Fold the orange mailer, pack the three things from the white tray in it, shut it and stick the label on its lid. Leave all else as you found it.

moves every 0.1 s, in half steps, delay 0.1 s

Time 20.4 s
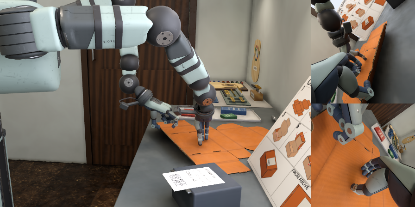C514 R537594492503600494515505599039t513515604i515571605m504562606r490565602e502499427 L509583494525597501409523535026t509486589i513431592m505463563r492466556e472476524

Ri505483500 L504504499500500500500
Ri505482499 L490502493496502490500t500502499
Ri504482498 L472504483490504479500t502503500
Ri503482498 L466514482493502481500t503504501
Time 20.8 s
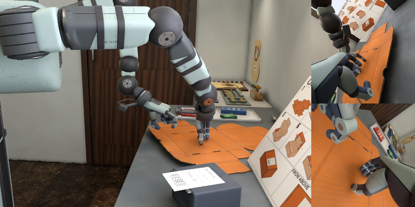C514 R538594493503600495514504599038t513515604i518568606m504563606r490565602e502499427 L508583493530595499411529535027t509486589i513431592m505463563r492466556e472477524

R475546477 L471534487499502496500t503504501
Ri502484498 L485546490501502504500
L501546496501500504500
Ri500493500m500502501 L520526503
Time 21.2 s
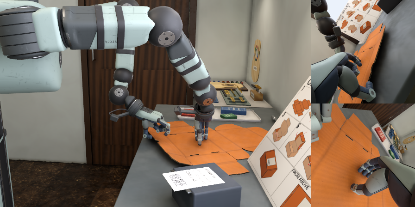C514 R537595493502600493514506599029t513515604i521552603m503561603r490565602e502499428 L504592490533594497412532535031t512491591i513431592m505463563r492466556e475488521

Ri500500501m500504502 L537500512499500496500
R488540479i500505502m500506503 L537472515496498490500
R488542479i500508503m500507504 L531452518495496489500
Ri499511503m500507504 L536448529493490490500
